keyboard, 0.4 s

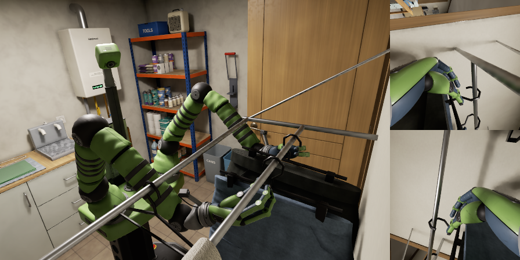R 144 365 491, 84 -44 33, 36 0 -93, 26, tips 15 21 147, 23 61 143, 6 62 144. L 283 364 670, -26 -44 -86, -96 0 29, 26, tips 15 -20 147, 23 -61 143, 6 -62 143. Camera 1723, -3 37 93, 100 8 0

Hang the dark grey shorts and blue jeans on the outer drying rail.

R> d23 w9 x8 thumb 0 5 0 index 1 -4 1 middle 0 -5 0 L> a10 s27 x8 thumb 0 -4 -1 index 0 4 0 middle 0 5 0
